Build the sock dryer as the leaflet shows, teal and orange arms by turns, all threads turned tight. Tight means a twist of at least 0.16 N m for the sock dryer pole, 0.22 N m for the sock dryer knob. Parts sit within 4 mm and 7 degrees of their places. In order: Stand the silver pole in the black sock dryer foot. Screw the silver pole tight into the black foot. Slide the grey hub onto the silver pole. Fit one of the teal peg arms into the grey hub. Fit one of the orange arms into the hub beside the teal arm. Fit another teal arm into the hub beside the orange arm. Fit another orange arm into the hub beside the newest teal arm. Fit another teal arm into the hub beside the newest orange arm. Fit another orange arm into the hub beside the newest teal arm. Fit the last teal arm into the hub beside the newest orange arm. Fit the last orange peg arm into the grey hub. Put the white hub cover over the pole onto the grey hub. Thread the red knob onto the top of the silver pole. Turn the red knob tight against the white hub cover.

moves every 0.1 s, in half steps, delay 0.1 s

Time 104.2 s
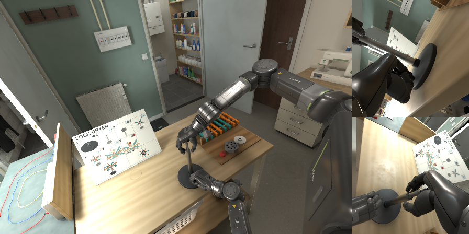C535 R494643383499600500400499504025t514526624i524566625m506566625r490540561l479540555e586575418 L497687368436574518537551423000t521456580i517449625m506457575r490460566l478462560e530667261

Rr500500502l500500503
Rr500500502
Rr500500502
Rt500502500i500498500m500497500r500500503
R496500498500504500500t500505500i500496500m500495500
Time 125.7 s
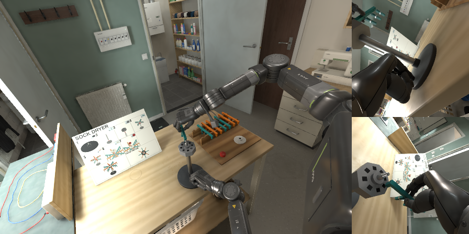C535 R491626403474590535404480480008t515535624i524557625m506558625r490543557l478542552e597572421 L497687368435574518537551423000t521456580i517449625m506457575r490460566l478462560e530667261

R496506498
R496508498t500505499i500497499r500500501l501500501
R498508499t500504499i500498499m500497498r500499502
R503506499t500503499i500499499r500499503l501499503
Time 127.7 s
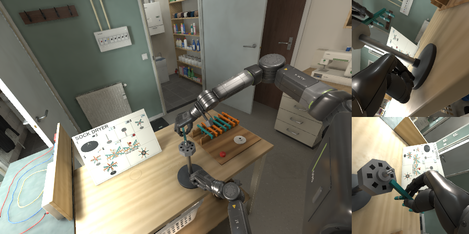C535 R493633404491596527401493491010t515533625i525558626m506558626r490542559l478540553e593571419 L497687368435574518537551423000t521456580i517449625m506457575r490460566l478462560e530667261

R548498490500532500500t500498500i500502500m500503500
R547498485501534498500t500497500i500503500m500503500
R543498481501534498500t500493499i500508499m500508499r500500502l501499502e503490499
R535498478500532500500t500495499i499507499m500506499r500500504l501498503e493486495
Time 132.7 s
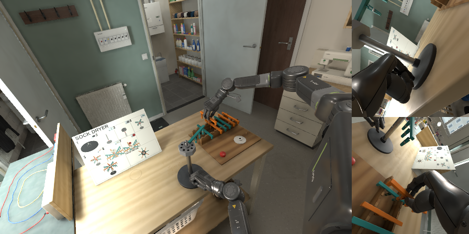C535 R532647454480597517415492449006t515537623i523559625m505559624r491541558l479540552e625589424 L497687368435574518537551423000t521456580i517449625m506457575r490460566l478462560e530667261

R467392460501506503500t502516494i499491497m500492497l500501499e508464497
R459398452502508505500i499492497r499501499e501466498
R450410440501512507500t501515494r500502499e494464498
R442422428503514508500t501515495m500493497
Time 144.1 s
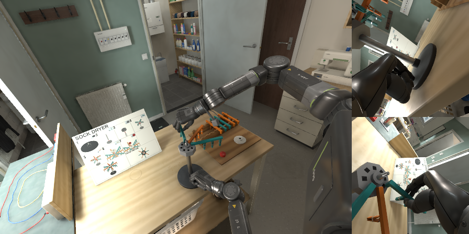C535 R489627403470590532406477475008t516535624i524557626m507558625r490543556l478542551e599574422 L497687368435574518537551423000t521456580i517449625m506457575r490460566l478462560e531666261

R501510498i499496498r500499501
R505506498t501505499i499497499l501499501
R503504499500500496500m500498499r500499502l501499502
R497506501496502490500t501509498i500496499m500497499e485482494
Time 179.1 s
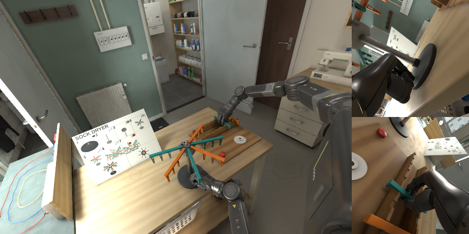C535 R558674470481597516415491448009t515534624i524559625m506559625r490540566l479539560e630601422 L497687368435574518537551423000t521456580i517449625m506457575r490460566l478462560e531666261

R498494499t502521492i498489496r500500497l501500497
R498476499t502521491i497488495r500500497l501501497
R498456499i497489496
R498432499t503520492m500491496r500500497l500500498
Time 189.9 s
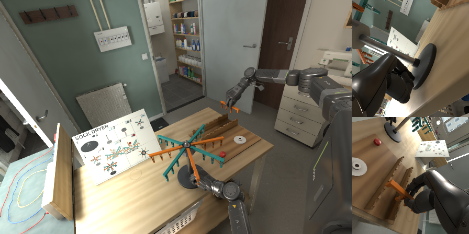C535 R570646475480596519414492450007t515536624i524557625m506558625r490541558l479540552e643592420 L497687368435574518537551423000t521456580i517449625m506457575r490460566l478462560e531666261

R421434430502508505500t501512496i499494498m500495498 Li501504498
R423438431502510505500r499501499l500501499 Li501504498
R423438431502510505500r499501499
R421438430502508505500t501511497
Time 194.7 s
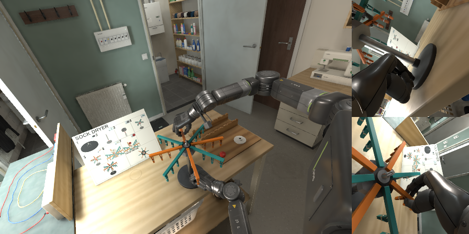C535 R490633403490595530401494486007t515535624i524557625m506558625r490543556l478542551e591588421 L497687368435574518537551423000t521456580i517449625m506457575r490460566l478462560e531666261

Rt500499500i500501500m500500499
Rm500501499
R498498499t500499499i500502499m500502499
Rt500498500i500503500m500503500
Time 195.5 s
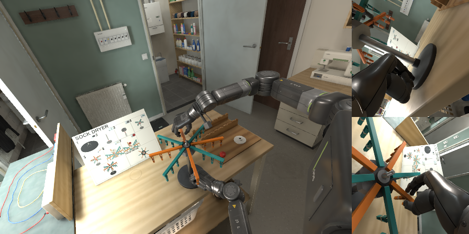C535 R490634403490595530401494486021t514528624i523564625m506564625r490542558l478541552e591588421 L497687368435574518537551423000t521456580i517449625m506457575r490460566l478462560e531666261

R502454501500502500500r500498505l500500502
R515438506498508499500r500499505l500500502
R534436512496516500500 Li501503499
R562458524493526501500e557476513
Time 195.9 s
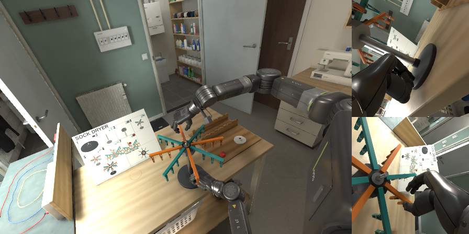C535 R491626404491595530401494488025t514527624i523567625m506567625r490540564l478540556e592585421 L497687368436574518537551423000t521456580i517449625m506457575r490460566l478462560e531666261

R582484532490536502500l500500502
R590498538490540504500
R590500538490540504500
R590500538490540502500l501500501
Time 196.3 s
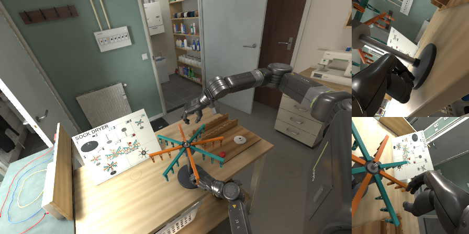C535 R506620410494596526401491511026t514526624i523567625m506567625r490540566l478540558e606582424 L497687368435574518537551423000t521456580i517449625m506457575r490460566l478462560e531666261

R589500536490540502500
R589502536488540502500
R590508538488540502500
R590518538490540502500
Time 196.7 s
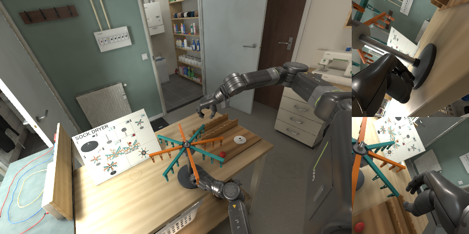C535 R525621417498598519408491539026t514526624i523567625m506567625r490540566l479540559e623584424 L497687368435574518537551423000t521456580i517449625m506457575r490460566l478462560e531666261

R590532538490540502500
R587552537491538501500
R583568535491536501500
R576580532491534501500
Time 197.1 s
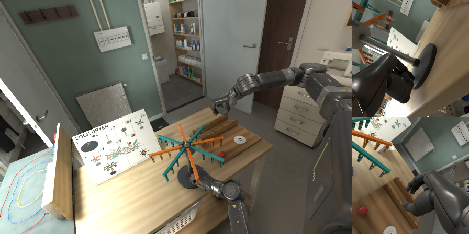C535 R544627425500599513423492563026t514526624i523567625m506567625r490540566l479540559e639587421 L497687368435574518537551423000t521456580i517449625m506457575r490460566l478462560e531666261

R572588530490532502500 Li500503498
R568592529492530503500
R567594526493530501500
R565592525493530501500
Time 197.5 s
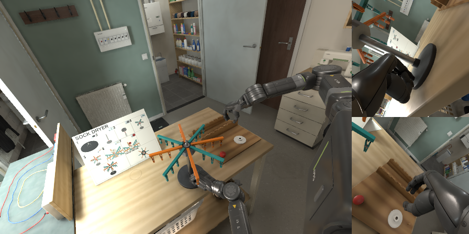C535 R559645431501600506439496579026t514526624i523567625m506567625r490540566l479540559e652589416 L497687368435574518537551423000t521456580i517449625m506457575r490460566l478462560e531666261

R564594527493528501500
R556598526495524502500
R544598519495520502500
R524590510497512501500 Li501504498
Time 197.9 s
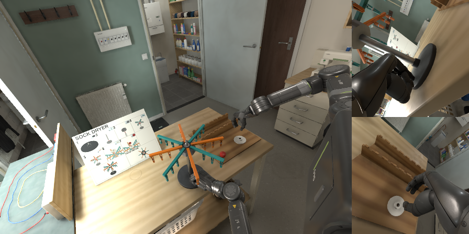C535 R573664437500600501455499589026t514526624i523567625m506567625r490540566l479540559e658590413 L497687368435574518537551423000t521456580i517449625m506457575r490460566l478462560e531666261

R507572503
R499540502500502500500
R497514501
hold
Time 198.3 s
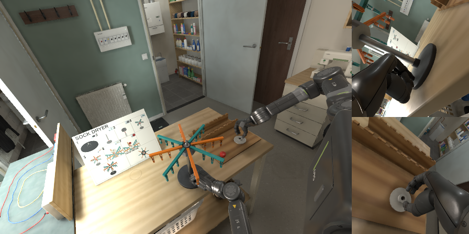C535 R576679438499600500460500592026t514526624i523567625m506567625r490540566l479540559e656593414 L497687368435574518537551423000t521456580i517449625m506457575r490460566l478462560e531666261

hold
Ri500501500 Li501504498
Rt500495501i500507502m499495497 Li501504498
Rt500483503i497520503m499483485
Rt501470501i495530501m499476465
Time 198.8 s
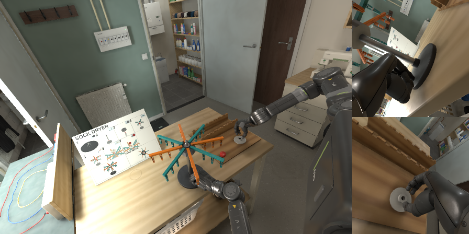C535 R576679438499600500461500592029t514524625i523571626m506565623r490540566l479540559e656593414 L497687368435574518537551423000t521456580i517449625m506457575r490460566l478462560e531666261

Rt501468498i495530497m500481460
Rt501477496i494519495m501492469
Rt500488497m501500483
Rm501501492 Li501505498
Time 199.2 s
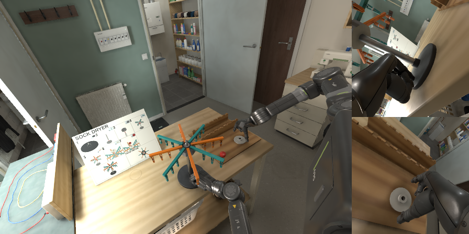C535 R576679438499600500461500592067t515491624i517603625m506542580r490540566l479540559e656593414 L497687368435574518537551423000t521456580i517449625m506457575r490460566l478462560e531666261

Rm500501496
hold
R496500498t500503501i500498500
R496506498501500498500t500509501i500492500
R496512498t500511501i500490500
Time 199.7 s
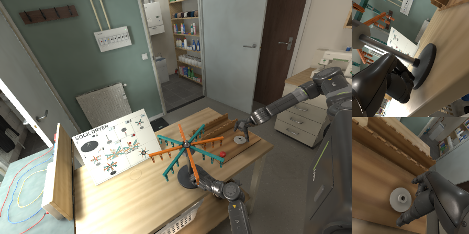C535 R576679438499600500461500592069t515488623i515600625m506543575r490540566l479540559e655593414 L497687368435574518537551423000t521456580i517449625m506457575r490460566l478462560e531666261

R497516501t500511500 Li501505498
R497516501t500509498i500492491 Li501505498
R497514501t500511492i500489484e493498506 Li501505498
R498514499t501514483i501489483 Li501505498
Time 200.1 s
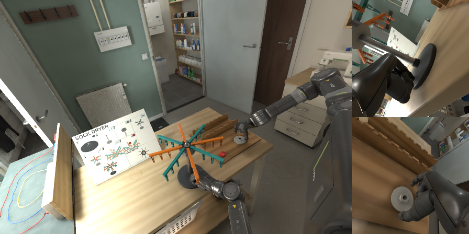C535 R576682438500600500461500592049t515502624i515588624m506543575r490540566l479540559e654594415 L497687368435574518537551423000t521456580i517449625m506457575r490460566l478462560e531666261

R496512500i501491490 Li501505498
R496516498t501510489i501497496 Li501505498
R498522499t499503496i500497499 Li501505498
R498526499t500504499i500498500 Li501505498
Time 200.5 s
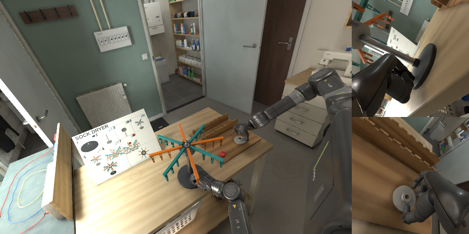C535 R576685438500600500461500592028t516516608i516575608m506543574r490540566l479540559e652594416 L497687368435574518537551423000t521456580i517449625m506457575r490460566l478462560e531666261

R497524501i501497499 Li501505498
R497518501t501509498i502491497m500500497r500501498l500500498 Li501505498
Rt500501500i500498500m500500499r499500500l500499500 Li501505498
R496502498t500506499i500493499m500500498r500500498l500500499 Li501505498
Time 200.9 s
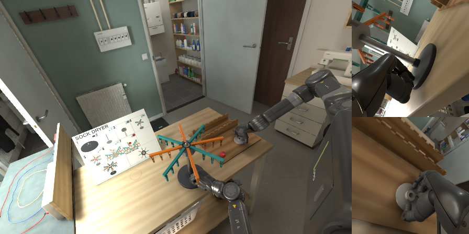C535 R576690438500600500461500592021t516521606i517571606m506544574r490540565l479540559e650596417 L497687368435574518537551423000t521456580i517449625m506457575r490460566l478462560e531666261

Rt500497501i499505502m500500502r500500501l500500501 Li501505498
Rt500496501l500500501 Li501505498
Li501505498
Rt500496501 Li501505498
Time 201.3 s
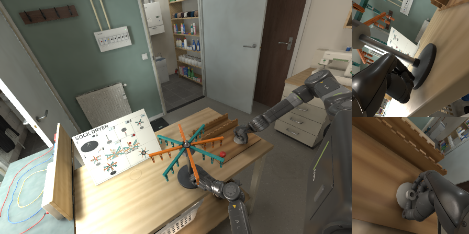C535 R576690438500600500461500592019t516523606i517570607m506543574r490540565l479539559e650596417 L497687368435574518537551423000t521456580i517449625m506457575r490460566l478462560e531666261

Rt501502500i500498501 Li501505498
Rt501504500i500496501 Li501505498
Li501505498
Rt500504500i500495500 Li501505498
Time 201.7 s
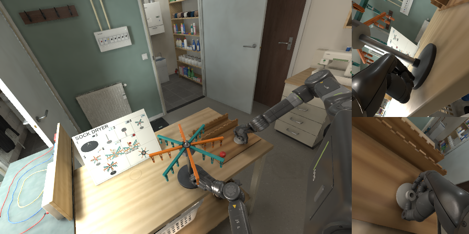C535 R576690438500600500461500592019t517523606i517570607m506543575r490540566l478539560e650596417 L497687368435574518537551423000t521456580i517449625m506457575r490460566l478462560e531666261

Rt500503500i501495500 Li501505498
Ri501495500 Li501505498
Ri500495500
Rt500497500i500496500
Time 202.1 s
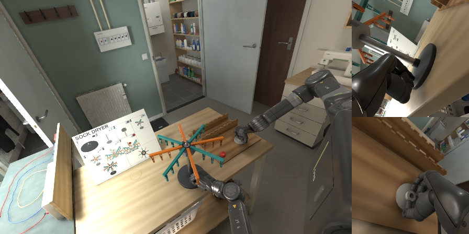C535 R576690438500600500461500592013t517526606i518564607m506543575r490540566l478539560e650596417 L497687368435574518537551423000t521456580i517449625m506457575r490460566l478462560e531666261

Rt500501500i500499500m500500499
Rt500504499i500498499m500500497r500500498l500500498
Rt500506499r500500497l501500497
R498494499t501505498i501496498m500500497
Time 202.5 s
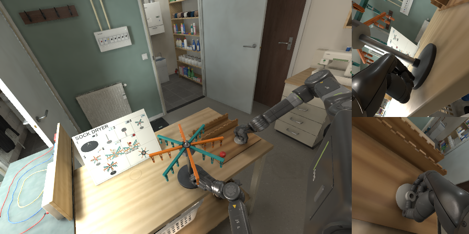C535 R576690438500600500461500592012t517527606i518563607m506544573r490540565l478539559e650596417 L497687368435574518537551423000t521456580i517449625m506457575r490460566l478462560e531666261

R498488499i501495498m500500497r500500497l501501497
R496480500i501494498m500500497r500500497
R496472500m500500497l500500498
R494458500501500498500t500503498m500500497r500500497l500500498
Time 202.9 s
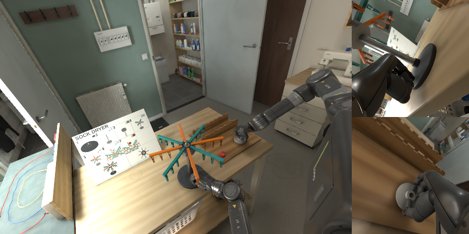C535 R576688438500600500461500592011t518528607i518564607m506544569r490540561l479540555e651595416 L497687368435574518537551423000t521456580i517449625m506457575r490460566l478462560e531666261

R492444494
R478426486t499503498m500500497r500501497l500501498
R465412479
R453404472m500500497l500501498
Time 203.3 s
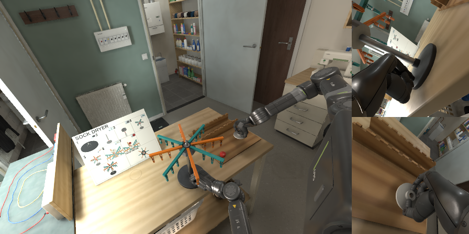C535 R574675436500600501461500592010t517528607i518564608m506544566r490541558l479540553e654593415 L497687368435574518537551423000t521456580i517449625m506457575r490460566l478462560e531666261

R449402467m500501498r499501498
R446402464
R445402466
R445402466m500501499r500502499l500501499e454484522
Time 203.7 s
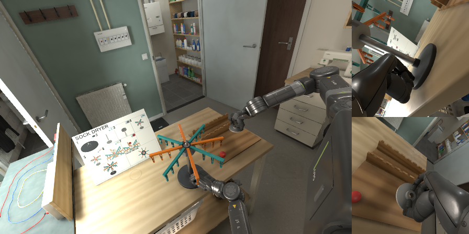C535 R564656430500600501461500592011t517528607i518564608m506544563r490542556l478541551e651591417 L497687368435574518537551423000t521456580i517449625m506457575r490460566l478462560e531666261

R443400465 Li501506498
R442402462
R438408461
R432418456
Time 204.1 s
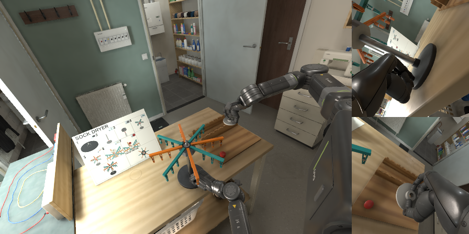C535 R553636422500600501461500592011t517528607i518564608m506545562r490543555l478542550e640588421 L497687368435574518537551423000t521456580i517449625m506457575r490460566l478462560e531666261

R423426450
R415446445e392472513
R406460441
R403478437
